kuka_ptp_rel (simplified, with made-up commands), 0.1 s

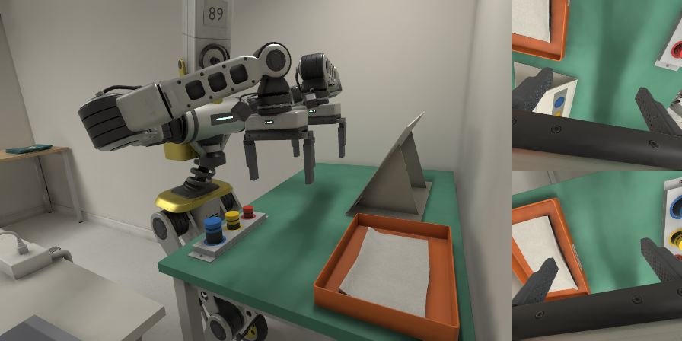R joints 99 47 -80 98 -83 104 -44, 454 -214 211, 4 1 -100, -99 -12 -4, 110. L joints 105 14 -87 89 -77 96 -8, 429 4 211, 3 0 -100, -99 -11 -4, 110. Torso joints 349. Base. Camera 757 -666 366, -61 75 -25, 79 61 -7

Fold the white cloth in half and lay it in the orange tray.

R: PTP_REL {A1 1.86, A2 0.46, A3 -1.53, A4 0.71, A5 1.84, A6 -0.06, A7 0.44}
L: PTP_REL {A1 0.35, A2 0.38, A3 0.59, A4 0.69, A5 1.02, A6 0.43, A7 0.63}
